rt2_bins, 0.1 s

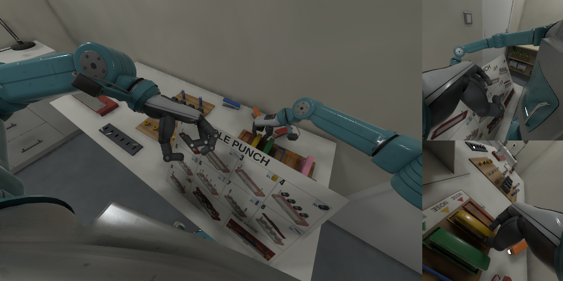R 586 -45 45, 0 0 -100, 27 96 0, 8, tips 17 26 124, 18 53 125, 7 45 63. L 272 103 284, -57 -42 -71, -59 81 0, 19, tips 17 -23 106, 17 -71 108, 6 -44 74. Base. Camera 153 24 534, 56 20 -80, 33 -94 0

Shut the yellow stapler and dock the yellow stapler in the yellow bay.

0 128 128 128 128 128 128 255 127 121 130 128 134 130 128 128 128 135 130 134 132 127 132 205 128 128 128 128 128 128 128 128 128 128 128 128
